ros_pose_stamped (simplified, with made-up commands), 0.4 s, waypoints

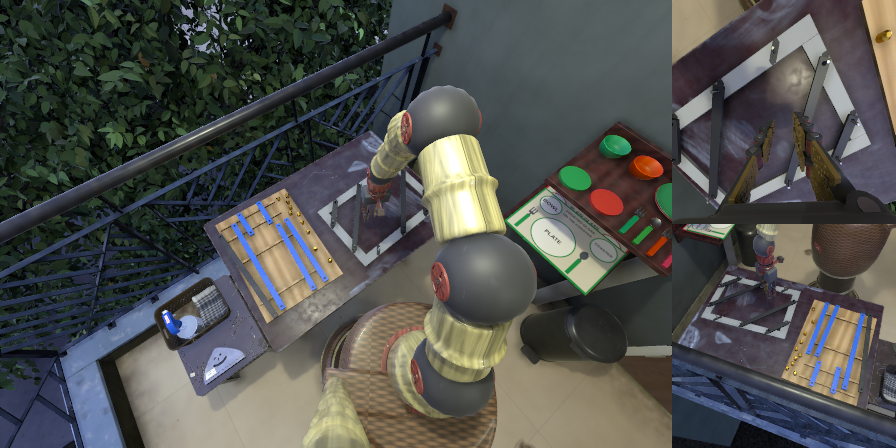R 551 114 713, 1 0 -100, -26 97 -1, 29. Base. Camera 40 199 1682, 42 4 -90, 10 -99 0
pose: {position: {x: 0.5511, y: 0.1143, z: 0.7131}, orientation: {x: -0.131, y: 0.991, z: -0.003, w: 0.002}}
gripper: {position: 0.0292}
base: {forward: 0.0000, left: 0.0000, turn_left: 0.000}

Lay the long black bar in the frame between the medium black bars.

pose: {position: {x: 0.4817, y: 0.2485, z: 0.7128}, orientation: {x: -0.205, y: 0.979, z: 0.001, w: 0.001}}
base: {forward: 0.0001, left: -0.0001, turn_left: 0.000}
